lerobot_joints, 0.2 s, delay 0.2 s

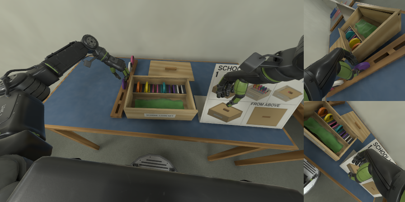R joints 98 69 -69 134 92 -94 53, 344 -231 227, -21 -6 -98, 95 20 -22, 34, tips 15 23 124, 21 71 125, 4 71 125, -13 72 122, -28 74 109. L joints 78 47 -74 69 114 -76 -73, 555 244 99, 9 -1 -100, -2 100 -1, 17, tips 15 -32 123, 24 -65 125, 6 -64 124, -10 -40 65, -21 -39 59. Torso joints 359. Base. Camera 95 8 518, 59 6 -81, 11 -99 0
{"right_j1.pos": 97.9, "right_j2.pos": 68.5, "right_j3.pos": -68.9, "right_j4.pos": 133.5, "right_j5.pos": 91.8, "right_j6.pos": -94.3, "right_j7.pos": 52.7, "right_grip.pos": 35, "right_thumb_x.pos": 15.2, "right_thumb_y.pos": 22.7, "right_thumb_z.pos": 124.3, "right_index_x.pos": 20.8, "right_index_y.pos": 70.9, "right_index_z.pos": 125.1, "right_middle_x.pos": 4.4, "right_middle_y.pos": 71.5, "right_middle_z.pos": 124.9, "right_ring_x.pos": -12.6, "right_ring_y.pos": 71.8, "right_ring_z.pos": 121.7, "right_little_x.pos": -28.0, "right_little_y.pos": 74.3, "right_little_z.pos": 109.2, "left_j1.pos": 78.4, "left_j2.pos": 46.6, "left_j3.pos": -73.8, "left_j4.pos": 69.1, "left_j5.pos": 113.6, "left_j6.pos": -76.2, "left_j7.pos": -72.7, "left_grip.pos": 18, "left_thumb_x.pos": 15.3, "left_thumb_y.pos": -32.1, "left_thumb_z.pos": 123.3, "left_index_x.pos": 23.5, "left_index_y.pos": -65.1, "left_index_z.pos": 124.7, "left_middle_x.pos": 6.0, "left_middle_y.pos": -64.2, "left_middle_z.pos": 124.2, "left_ring_x.pos": -9.8, "left_ring_y.pos": -40.1, "left_ring_z.pos": 65.2, "left_little_x.pos": -21.5, "left_little_y.pos": -39.0, "left_little_z.pos": 58.6, "t1.pos": 359.0, "forward.pos": 0.0, "left.pos": 0.0, "turn_left.pos": 0.0}

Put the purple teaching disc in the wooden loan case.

{"right_j1.pos": 97.9, "right_j2.pos": 68.5, "right_j3.pos": -68.9, "right_j4.pos": 133.5, "right_j5.pos": 91.8, "right_j6.pos": -94.3, "right_j7.pos": 52.8, "right_grip.pos": 35, "right_thumb_x.pos": 15.3, "right_thumb_y.pos": 22.3, "right_thumb_z.pos": 124.3, "right_index_x.pos": 20.9, "right_index_y.pos": 70.4, "right_index_z.pos": 125.2, "right_middle_x.pos": 4.3, "right_middle_y.pos": 71.3, "right_middle_z.pos": 124.8, "right_ring_x.pos": -12.6, "right_ring_y.pos": 72.2, "right_ring_z.pos": 121.8, "right_little_x.pos": -27.9, "right_little_y.pos": 74.2, "right_little_z.pos": 109.2, "left_j1.pos": 76.3, "left_j2.pos": 46.5, "left_j3.pos": -73.7, "left_j4.pos": 68.7, "left_j5.pos": 113.2, "left_j6.pos": -74.7, "left_j7.pos": -74.1, "left_grip.pos": 0, "left_thumb_x.pos": 16.8, "left_thumb_y.pos": -47.1, "left_thumb_z.pos": 118.9, "left_index_x.pos": 23.0, "left_index_y.pos": -56.9, "left_index_z.pos": 123.4, "left_middle_x.pos": 6.0, "left_middle_y.pos": -56.1, "left_middle_z.pos": 122.1, "left_ring_x.pos": -9.8, "left_ring_y.pos": -40.6, "left_ring_z.pos": 61.6, "left_little_x.pos": -21.1, "left_little_y.pos": -39.4, "left_little_z.pos": 56.1, "t1.pos": 359.0, "forward.pos": 0.0, "left.pos": -0.1, "turn_left.pos": 0.0}
